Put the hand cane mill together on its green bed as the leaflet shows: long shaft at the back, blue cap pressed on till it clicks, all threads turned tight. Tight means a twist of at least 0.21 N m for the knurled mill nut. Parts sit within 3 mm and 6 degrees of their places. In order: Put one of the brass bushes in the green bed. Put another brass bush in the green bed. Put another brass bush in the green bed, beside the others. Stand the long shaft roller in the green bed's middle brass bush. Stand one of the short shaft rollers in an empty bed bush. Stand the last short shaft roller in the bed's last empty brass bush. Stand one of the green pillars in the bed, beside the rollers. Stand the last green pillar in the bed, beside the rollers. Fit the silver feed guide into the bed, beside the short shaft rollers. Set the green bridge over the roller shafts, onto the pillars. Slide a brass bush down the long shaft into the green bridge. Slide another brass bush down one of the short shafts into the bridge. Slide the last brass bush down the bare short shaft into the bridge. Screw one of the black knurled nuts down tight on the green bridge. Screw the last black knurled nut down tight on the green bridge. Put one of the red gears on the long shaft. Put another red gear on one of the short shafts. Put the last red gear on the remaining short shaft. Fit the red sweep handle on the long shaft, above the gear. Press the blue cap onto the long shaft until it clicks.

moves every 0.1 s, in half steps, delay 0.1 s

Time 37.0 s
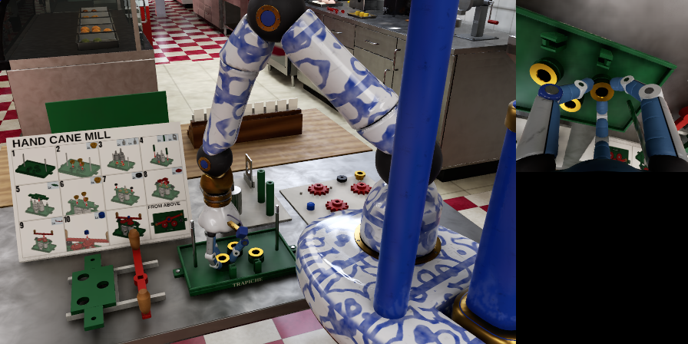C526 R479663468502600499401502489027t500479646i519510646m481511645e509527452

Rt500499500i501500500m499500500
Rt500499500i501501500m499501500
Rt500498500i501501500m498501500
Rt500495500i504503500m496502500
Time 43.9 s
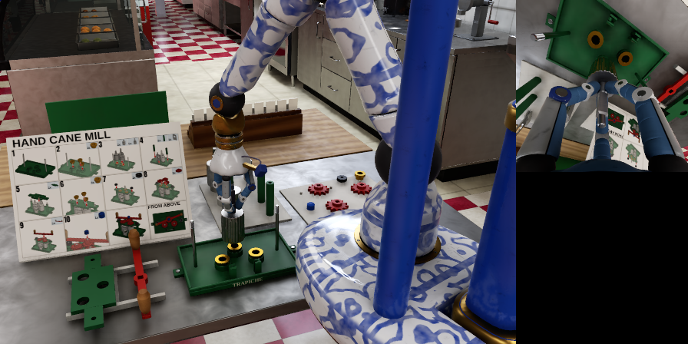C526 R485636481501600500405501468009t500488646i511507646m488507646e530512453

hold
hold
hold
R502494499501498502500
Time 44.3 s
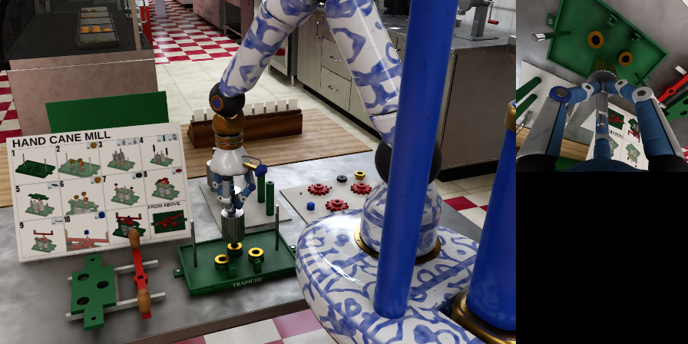C526 R485636481501600500405501468009t500488646i511507646m488507646e531512453

R502494499504494502500
R504498499
R503502501
R502506499500498500500
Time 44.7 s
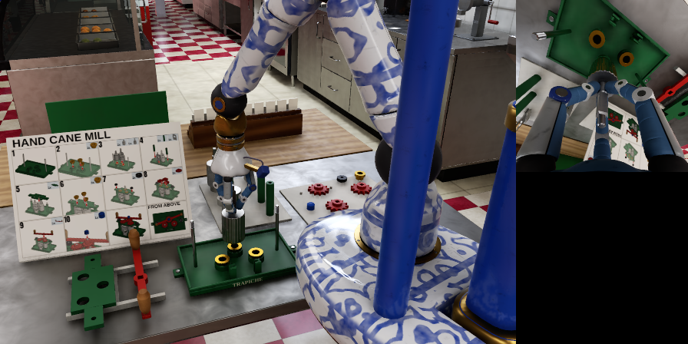C526 R485636481500600502406501465009t500488646i511507646m488507646e531512452

R500506500
R500504500
R500502500
R502504499
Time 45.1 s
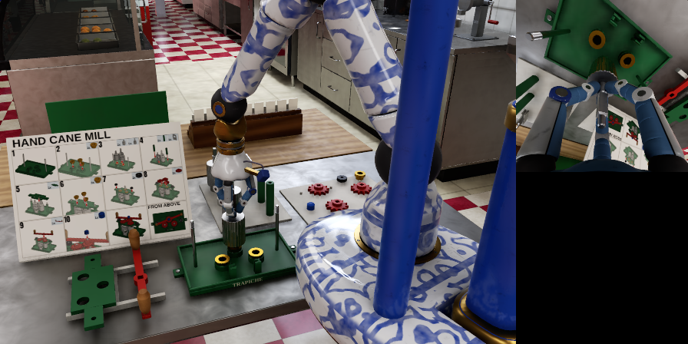C526 R485639481500600502407501464009t500488646i511507646m488507646e529513453

R502506499
R500504500
R500504500m529486479
R500502500
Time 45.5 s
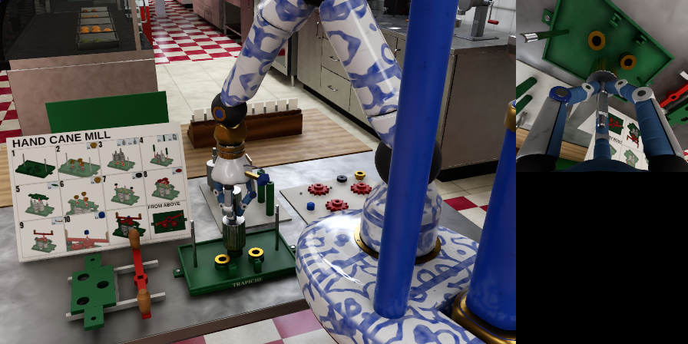C526 R485641481500600502407501464009t500488646i511507646m488507646e528514454

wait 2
R502498499t500516491i479489486m522488485
Rt500506497i492496496m508496496
Rt500499500i501500500m499500500
Rt500499500i501500500m499501500
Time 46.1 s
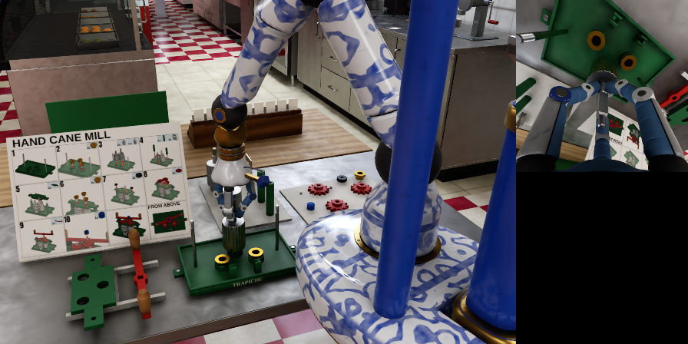C526 R485642481500600502407500464011t500488646i511508646m488508647e527514454

Rt500498500i501501500m499501500
Rt500498499i502501499m499501499
Rt500494499i505502499m496502499
Rt500493500i506502500m494503499
Rm496502500
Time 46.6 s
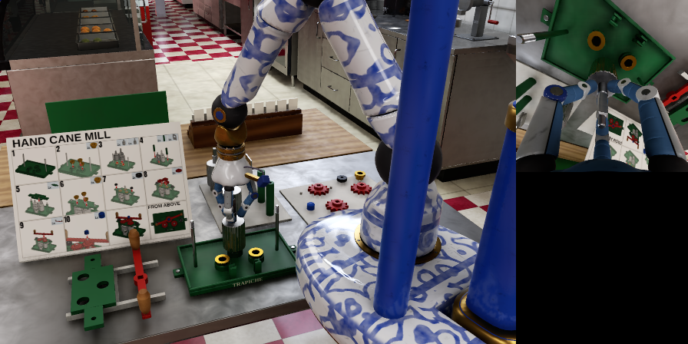C526 R485642481500600502407501464018t500484646i514509646m485510646e527514454

hold
R500496500m500500501
R500480500
R501462502
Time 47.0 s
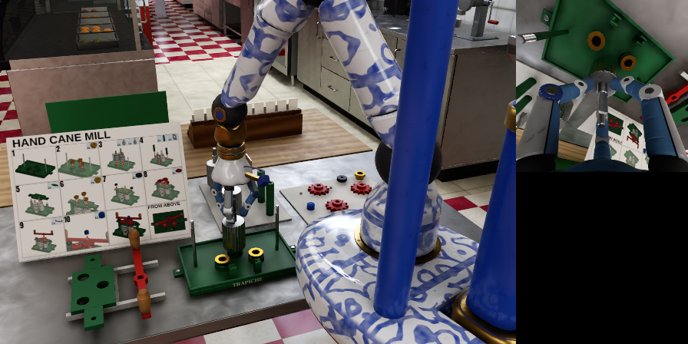C526 R485641481500600502407501464027t500479646i518511646m481512647e528514454

R501452502
R500450500
R500452500
R500454500
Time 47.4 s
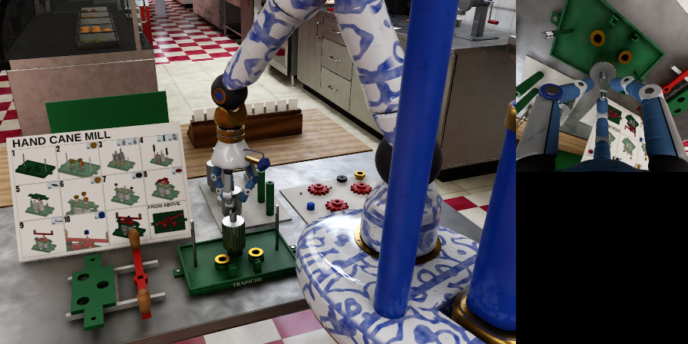C526 R485630481500600502407500464027t500479646i519511646m481511647e534510451

R498460508500502500500
R497470521500506500500
R496486547499510498500
R493500575497516499500
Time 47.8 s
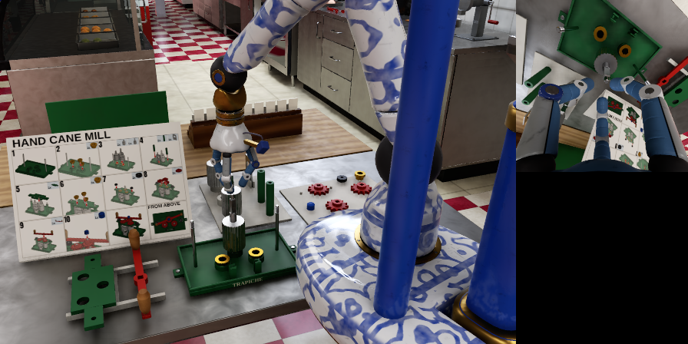C526 R485623485500600502406500467027t500479646i519511646m481511647e539508449

R490512599497520499500
R491516610500522500500
R491520610500522500500e456538552
R492522602500522500500e457540551
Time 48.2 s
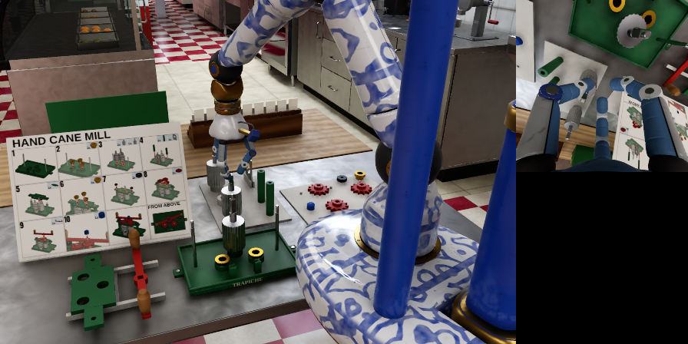C526 R483625507501600500402501482027t500479646i519511646m481511647e531514459

R494524577501516502500
R497524548501510502500
R497516521
hold
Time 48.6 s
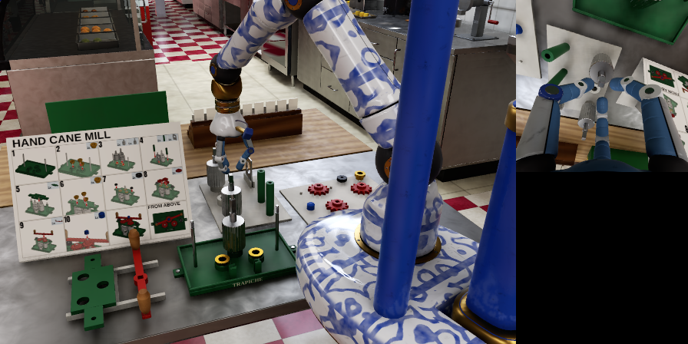C526 R482630521501600499400500492027t500479646i519511646m481511647e524521469

hold
hold
R500516500
R500532500
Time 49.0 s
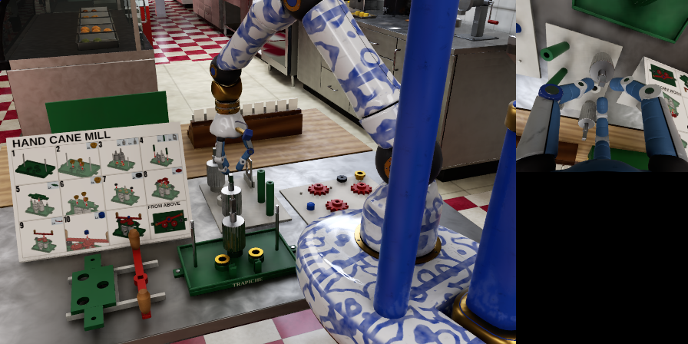C526 R481631521500600500400500493027t500479646i519511646m481511647e524522469

R500538500
R500538500t500502501i499499501m503498500
R502536499t500504501i497498501m505497500
R500530500t500504500i496498500
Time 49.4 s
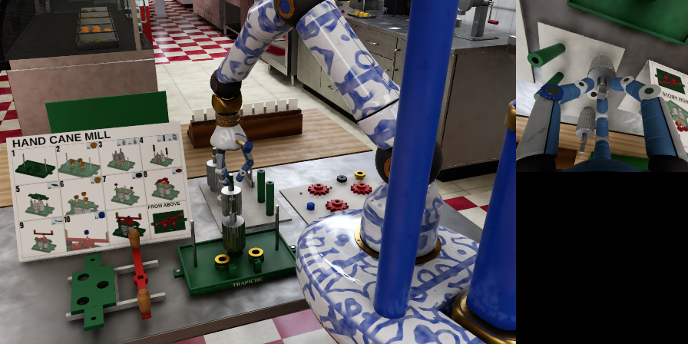C526 R481640521500600500400500493025t500480647i518510647m482511647e521525472

R500518500t500506500i495497500m505497500
Rt500506500i495497500m505497500
Rt500505500i495497500m505497500
Rt500500499i495497499m501499499
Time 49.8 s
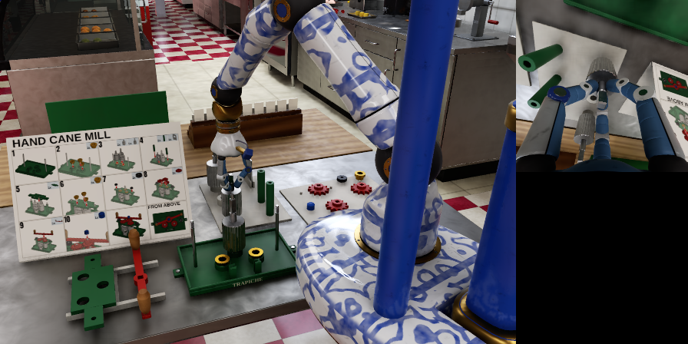C526 R481643521500600500400500493014t500486647i513507647m487508648e519527473

Rt500506497i494497497m507495496
Rt500515492i484491489m518489488
Rt500519491i479488486m523487485
hold
R500494500t500517491
R500478500
R501456497t500518490i479488485m523486484
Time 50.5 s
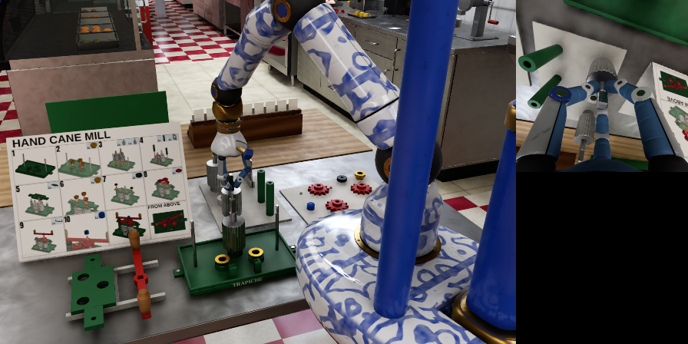C526 R481643521500600500400500493010t500488647i511506646m489507647e520527473

R511438488t500520488i476486482m525484481
R522428473t500522487i473485480m528483479
R539434447t500523486i472484478m529482477
R550444420
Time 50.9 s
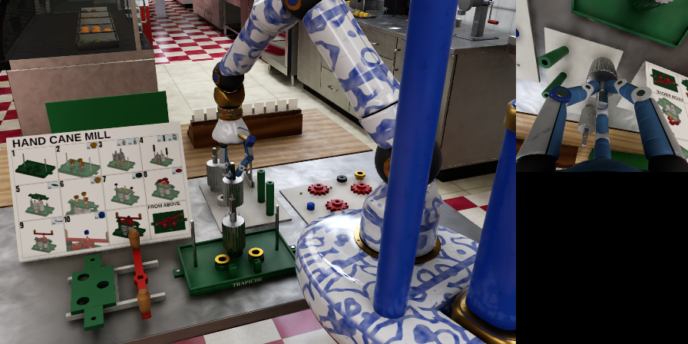C526 R484632519500600500400500493009t500488646i511506646m489507647e525520468

R552454402
R544460395
R534462390
R524466389
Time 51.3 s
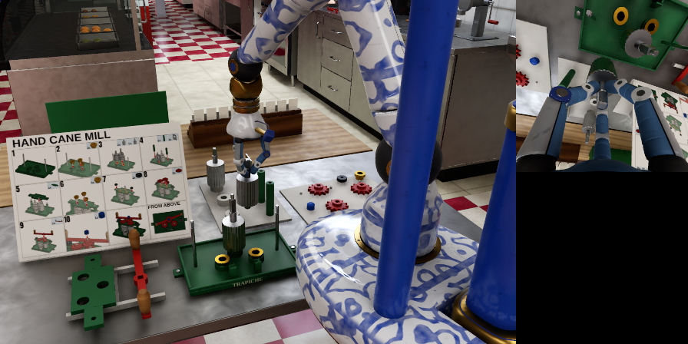C526 R494622499500600501400500493009t500488646i511506646m489507647e540509454

R512482404
R505500426
R500522454
R499540477
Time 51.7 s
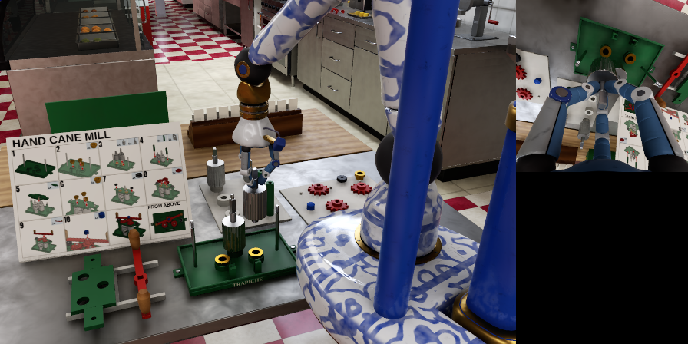C526 R498619478500600501400500493009t500488646i511506646m489507647e551504445

R500546493
R500544500
R500540500
R502536499
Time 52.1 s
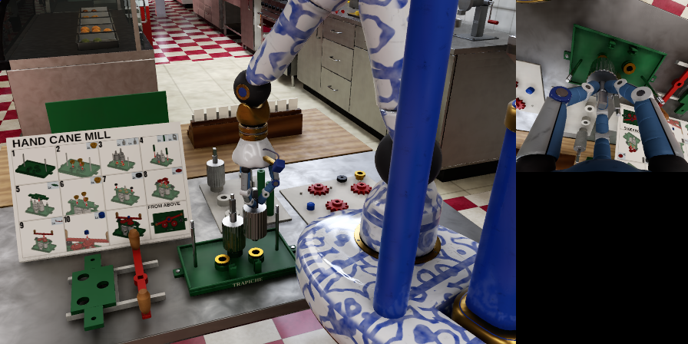C526 R498630475501600500400501493009t500488646i511506646m489507647e544506447

R502518499
R502502499
hold
R500494500
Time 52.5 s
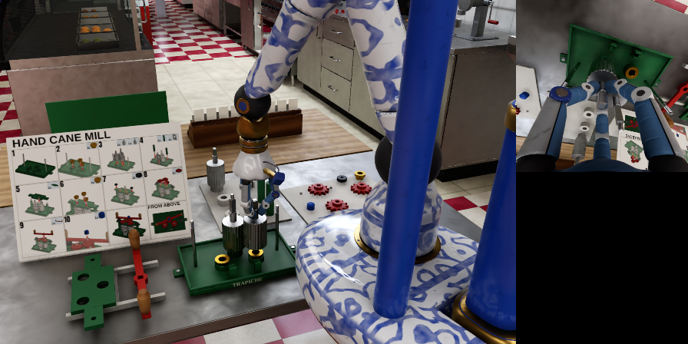C526 R498635475501600500400501493009t500488646i511506646m489507647e540508449

hold
hold
R500496500
R500502500502498499500
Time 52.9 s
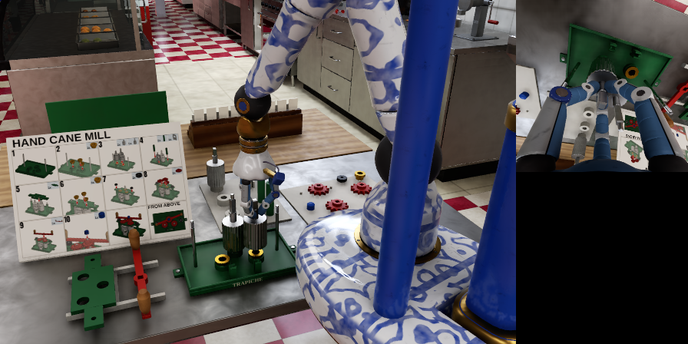C526 R498635475500600500400500493009t500488646i511506646m489507647e540508449

R500504500
R502504499e491504494
R502506499
R502506499
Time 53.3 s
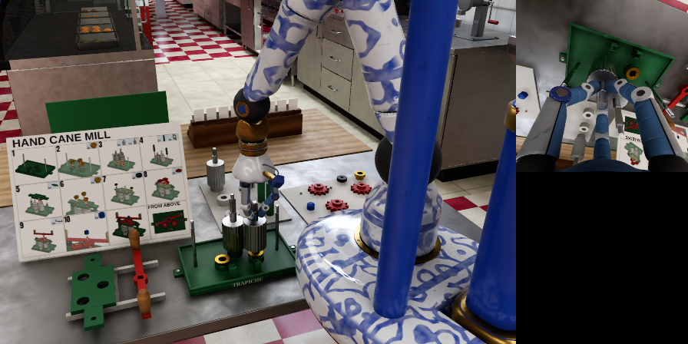C526 R498637475501600500400501492009t500488646i511506646m489507647e538509449

R501506502
R500504500
R500504500
R500506500
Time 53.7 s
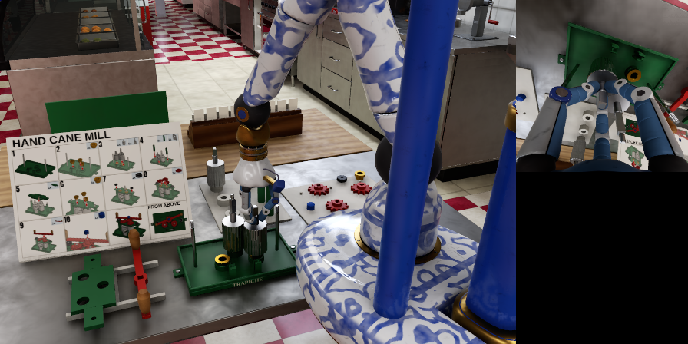C526 R498640475501600500400501492009t500488646i511506646m489507647e535510450

R500504500
hold
hold
R502500499t500512494i485492491m516491491
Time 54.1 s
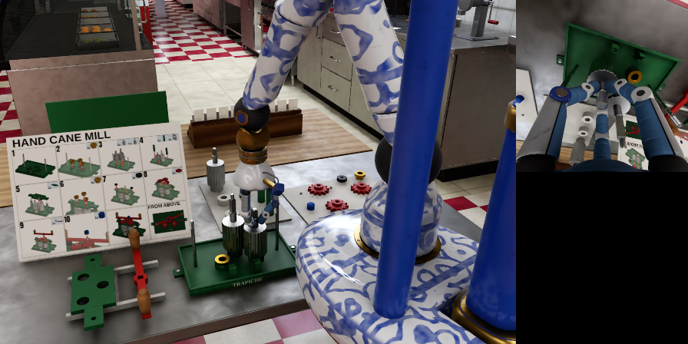C526 R498641475501600501400501492009t500488646i511506646m489507647e534510450

Rt500501500i499500500m501500500
Rt500499500i501500500m499500500
Rt500498500i501500500m499500500
Rt500498499i501500499m499500499
Rt500498499i502501499m498501499
Rt500493500i507504500m494504499
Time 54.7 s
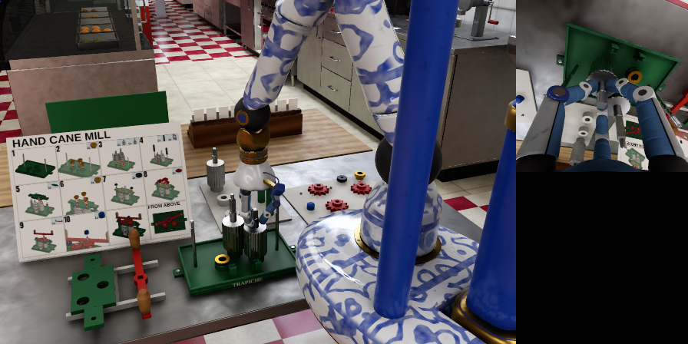C526 R498641475501600501400501492015t500485647i513507647m486508647e534510450

Ri506504500m494503499
Rm496502500
Ri501501500
R500488500
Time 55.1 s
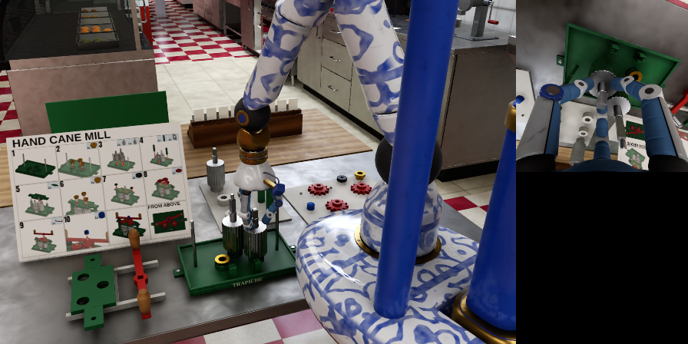C526 R498642475501600501400501492027t500478647i519511646m481511646e534510450

R500466500
R501450502
R501444502
R497446509
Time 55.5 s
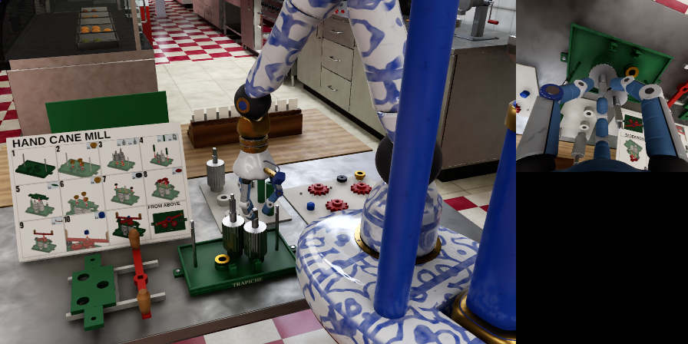C526 R498633475501600501400501492028t500478647i519511646m481511647e540508448

R491448526
R481460554
R469480586500502500500
R462498611
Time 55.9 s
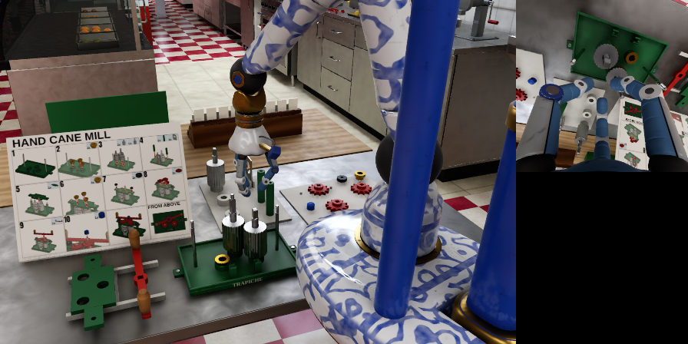C526 R496624481501600501400501492028t500478647i519511646m481511647e545506447

R460504622
R459506625
R458508623
R458508623
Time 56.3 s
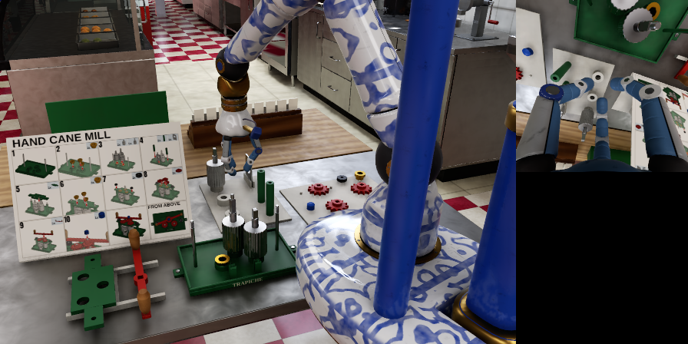C526 R486624510501600500400501493028t500478647i519511646m481511647e532513460

R459508625
R459508625e455572572
R456508624e459582574
R455510623e465594580
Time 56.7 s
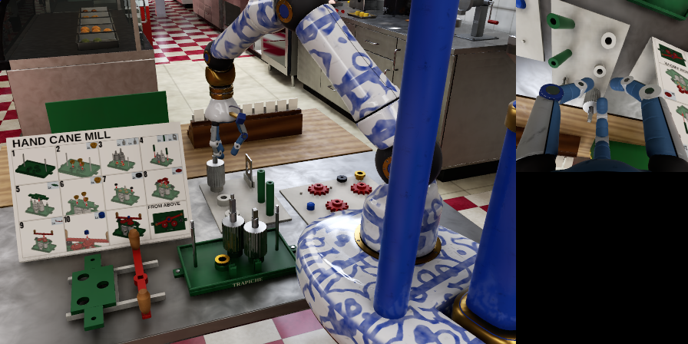C526 R476626538501600499400501493028t500478647i519511646m481511647e521527476

R459510620e473612584
R466516599
R476524567502502503500
R484520537
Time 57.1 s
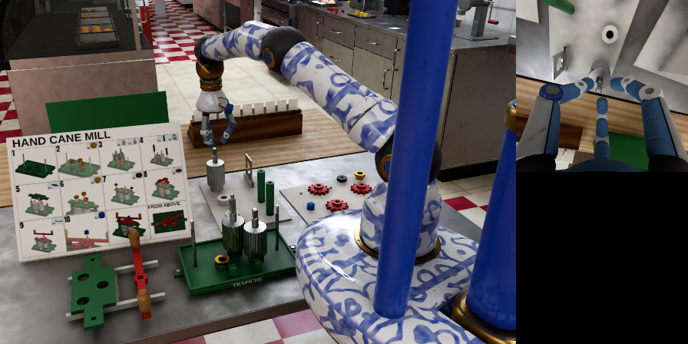C526 R468628561501600499400501493028t500478647i519511646m481511647e515552494

R493510515
R498504504
hold
hold
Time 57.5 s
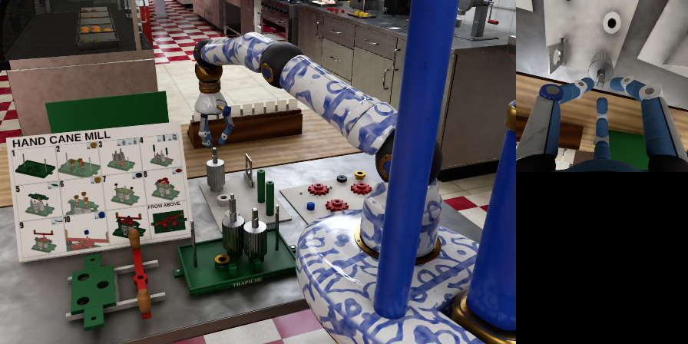C526 R467631564500600500400500494028t500478647i519511646m481511647e514560498

hold
R500514500
R503532501
R503540501
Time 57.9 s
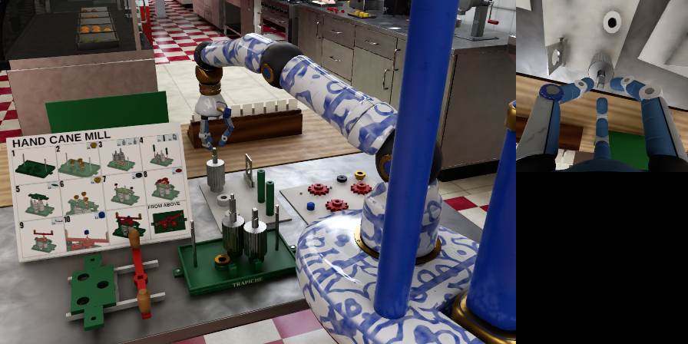C526 R467632564500600500400500494028t500478647i519511646m481511647e514561498

R501538502t500503500i498499500m502499500
R500536500t500505500i496498500m504497500
R500532500t500505500i496498500
R500518500t500505500i496497500m504497500
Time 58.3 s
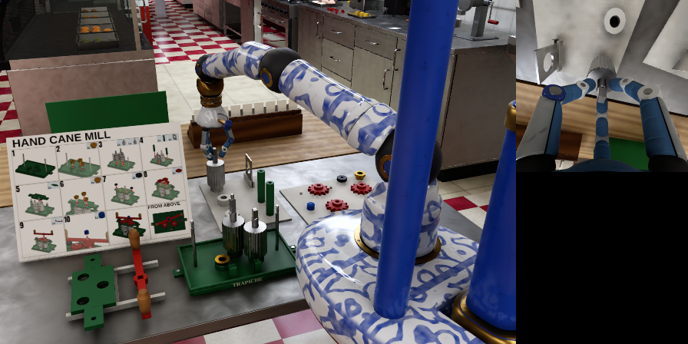C526 R467641564500600500400500494022t500482647i517510646m483510647e514563499

R500506500t500505500i496497500m504498500
Rt500505500i496497500m505498500
Rt500500499i496498500m505498500
Rt500502499i499500499m501499499
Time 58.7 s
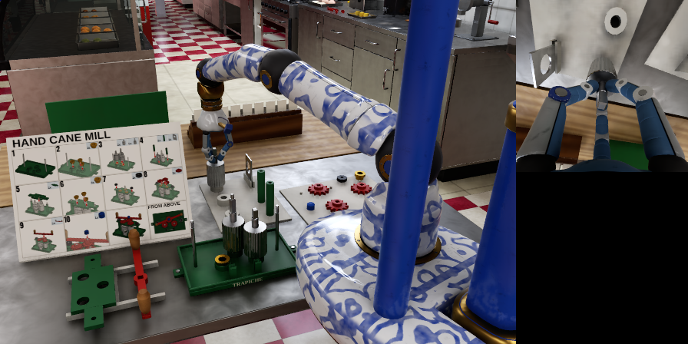C526 R467643564500600500400500494013t500486647i513507647m487508647e514564499

Rt500511495i489494493m511493493
Rt500520490i479488486m521488485
R500498500t500524485i473484479m528484478
R500494500t500523486m527484479
R500476500
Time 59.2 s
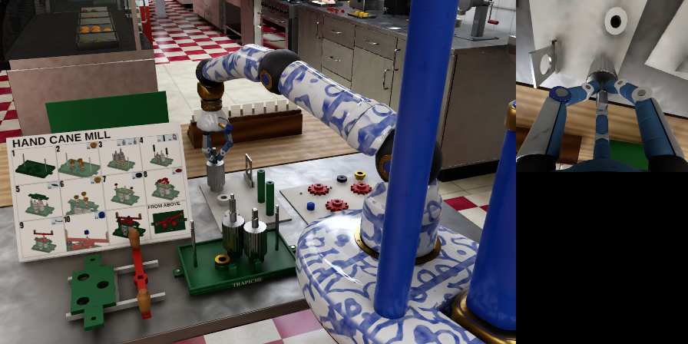C526 R467643564500600500400500494009t500488646i511506646m488507646e513564499

R501454497
R503442479
R506438455
R509436421
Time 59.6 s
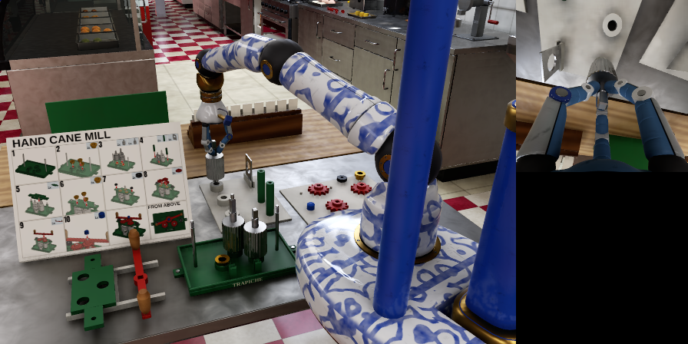C526 R468635561500600500400500494009t500488646i511506646m488507646e514558497

R512438397
R514440386
R516440385e523408414
R516442385
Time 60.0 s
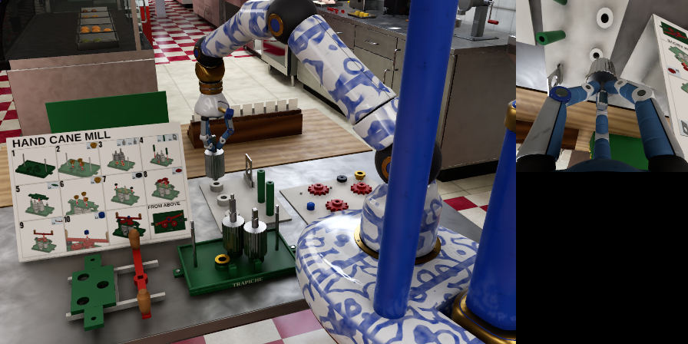C526 R470623539499600501400499493009t500488646i511506646m488507646e518534481

R513440384
R513440384
R513440384
R513442384
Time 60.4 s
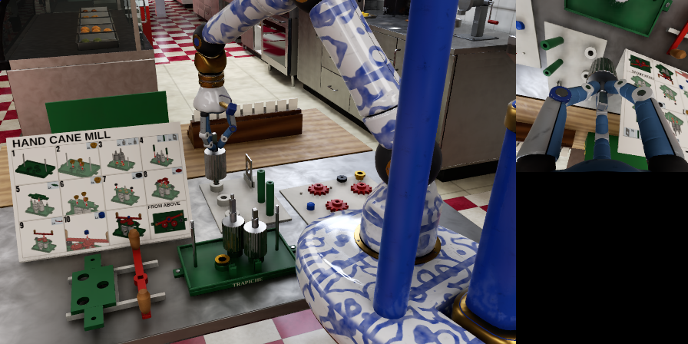C526 R473611514499600501400499493009t500488646i511506646m488507646e526518463

R513442384
R513450384
R511464386
R511492398
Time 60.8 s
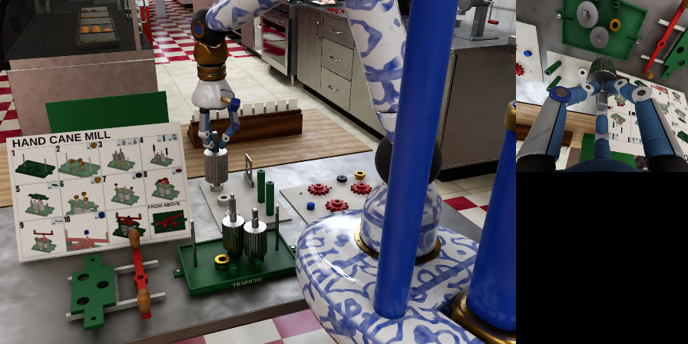C526 R476602491500600501400500493009t500488646i511506646m488507646e540508449

R509522414
R506560438
R504588456
R502590474
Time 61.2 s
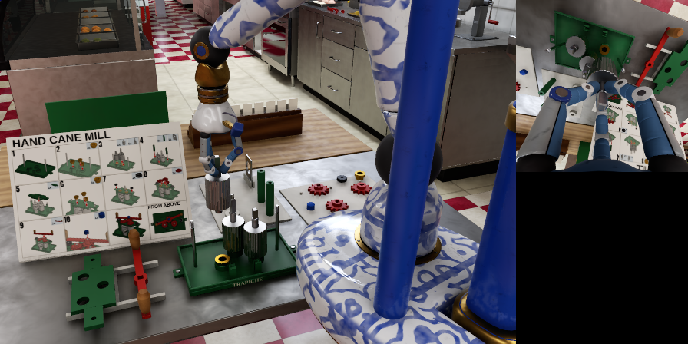C526 R479611471500600501400500493009t500488646i511506646m488507646e544506444

R500578490
R502562499
R503552501
R500544500e468514503
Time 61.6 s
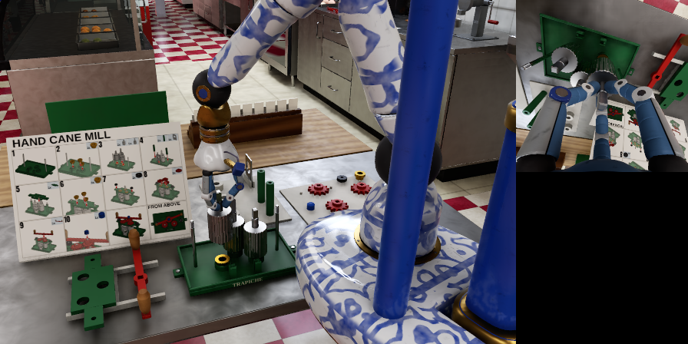C526 R479627469501600500400501493009t500488646i511506646m488507646e535509446

R500536500
R500518500
R501502502
hold
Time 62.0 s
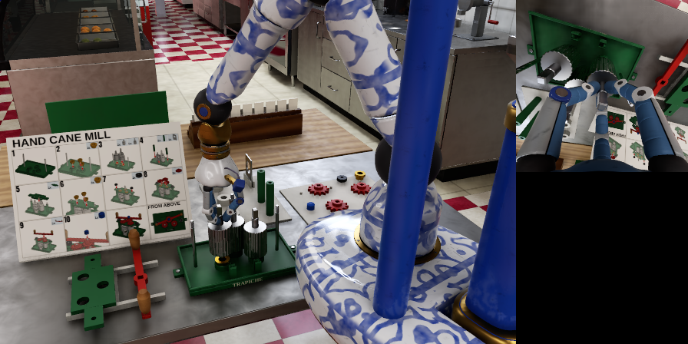C526 R479636469501600500400501493009t500488646i511506646m488507646e529512447

hold
R502494499500498500500
R502498499500496500500
R502504499500496500500
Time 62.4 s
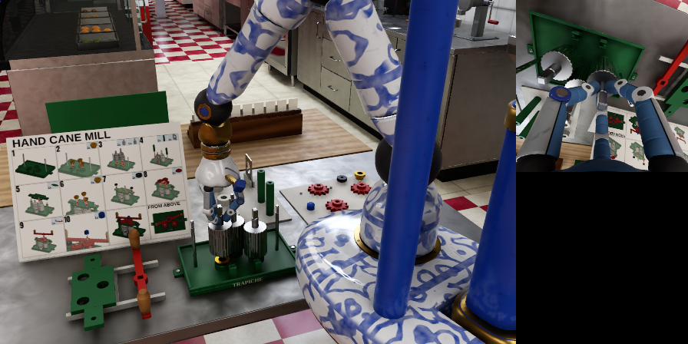C526 R479636469500600500400500492009t500488646i511506646m488507646e529512447

R500506500500496500500
R500504500
R500504500
R502506499
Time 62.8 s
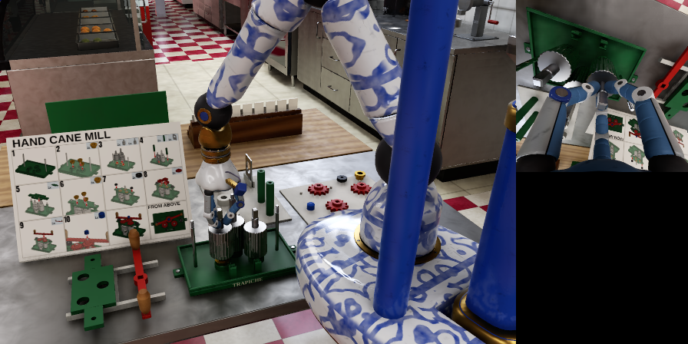C526 R479638469501600500400501490009t500488646i511506646m488507646e527513447

R503506501
R503506501
R500504500
R500504500
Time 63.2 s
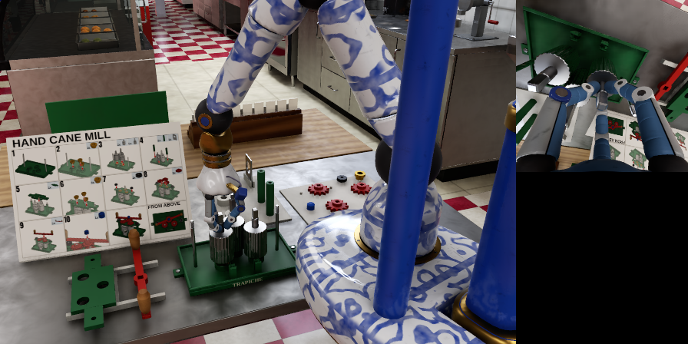C526 R479640469501600500400501490009t500488646i511506646m488507646e525514448

hold
R502496499
hold
hold
R500500500t500518490i479487485m523487484
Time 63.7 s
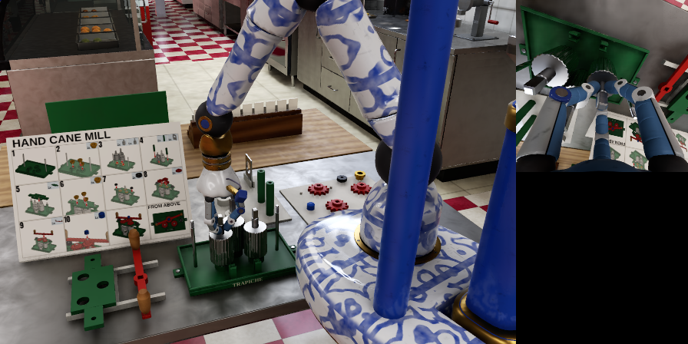C526 R479642468500600500400501490009t500488646i511506646m488507646e525515448

Rt500507496i491495495m509495495
Rt500499500i501500500m499500500
Rt500499500i501501500m499501500
Rt500499500i501501500m499501500
Rt500498500i501501500m499501500
Rt500495500i504502500m496502500
Rt500493500i506503500m495503500
hold
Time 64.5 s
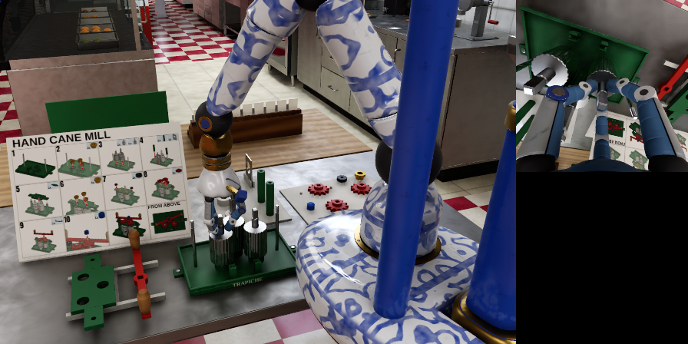C526 R479642468500600500400500490016t500485647i513508646m485508646e525515448

hold
R500496500
R500480500
R502460499
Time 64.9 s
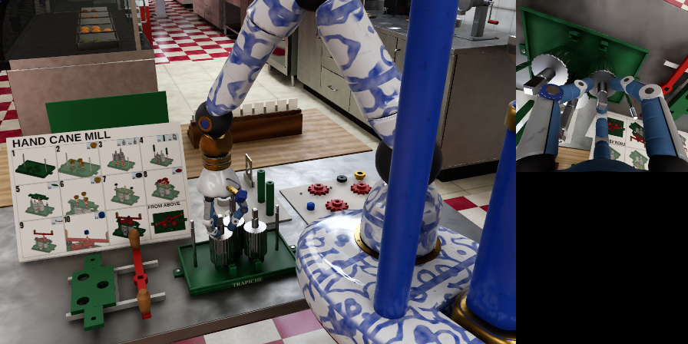C526 R479642468500600500400500490027t500478647i519511646m481511646e525515448

R502450499
R501446502t500497500i502501500m498501500
R504442509i503502500m498502500
R509438520
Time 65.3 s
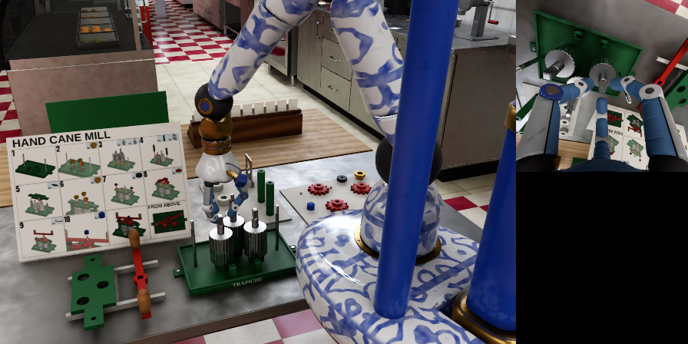C526 R479631468500600500400500490029t500478647i519511646m480511646e532511446

R521452541m499501500
R532472565499498498500
R541496588500496500500
R549516604
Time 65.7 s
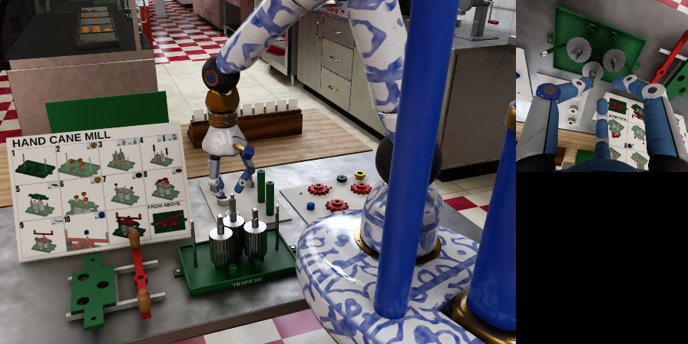C526 R483621477500600500401500490034t500475647i522513646m479513646e540508447

R554526608500498500500
R554528608502496499500
R554526608502496499500
R554526608
